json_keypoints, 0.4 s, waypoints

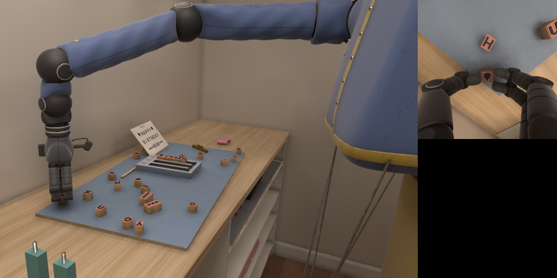R 884 157 34, 0 1 -100, -58 82 0, 19, tips 0 -22 159, 15 20 161, -15 20 160. Base. Camera 328 868 455, 19 -94 -28, -98 -21 5
{"arm": {"points": [883.9, 156.2, 154.0, 895.4, 141.0, 33.9, 872.7, 173.1, 34.1], "thumb": [0.0, -22.1, 159.3], "index": [15.2, 19.7, 160.8], "middle": [-15.2, 19.8, 160.4]}, "base": [0.0, 0.0, 0.000]}

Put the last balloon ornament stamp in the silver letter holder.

{"arm": {"points": [884.9, 155.4, 159.1, 891.9, 146.9, 38.9, 877.7, 166.9, 39.2], "thumb": [0.0, -19.4, 156.4], "index": [15.2, 17.7, 158.7], "middle": [-15.2, 17.4, 158.5]}}
